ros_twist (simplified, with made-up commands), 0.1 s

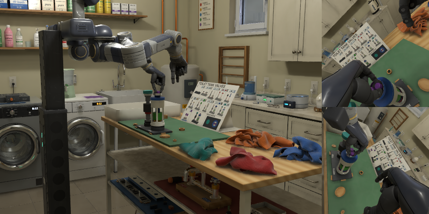R 439 -283 317, 0 0 -100, 71 70 0, 46, tips 15 5 124, 15 89 126, 6 43 74, -10 40 66, -21 39 60. L 440 -92 250, 0 1 -100, -100 10 0, 7, tips 15 -31 124, 15 -61 127, 6 -45 63, -10 -43 56, -22 -41 51. Base. Camera -468 -1840 451, 46 87 -15, 88 -47 0

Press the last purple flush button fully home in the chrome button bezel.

right_twist: {linear: {x: 0.000, y: 0.000, z: 0.000}, angular: {x: 0.00, y: 0.00, z: 0.00}}
right_gripper: {position: 0.046}
right_thumb: {thumb_x: 0.000, thumb_y: 0.000, thumb_z: 0.000}
right_index: {index_x: 0.000, index_y: 0.000, index_z: 0.000}
right_middle: {middle_x: 0.000, middle_y: 0.000, middle_z: 0.000}
right_ring: {ring_x: 0.000, ring_y: 0.000, ring_z: 0.000}
right_little: {little_x: 0.000, little_y: 0.000, little_z: 0.000}
left_twist: {linear: {x: -0.001, y: 0.003, z: 0.023}, angular: {x: 0.00, y: 0.00, z: 0.00}}
left_gripper: {position: 0.011}
left_thumb: {thumb_x: -0.001, thumb_y: 0.015, thumb_z: 0.000}
left_index: {index_x: 0.000, index_y: -0.019, index_z: 0.001}
left_middle: {middle_x: 0.000, middle_y: 0.000, middle_z: 0.000}
left_ring: {ring_x: 0.000, ring_y: 0.000, ring_z: 0.000}
left_little: {little_x: 0.000, little_y: 0.000, little_z: 0.000}
cmd_vel: {linear: {x: 0.000, y: 0.000}, angular: {z: 0.00}}
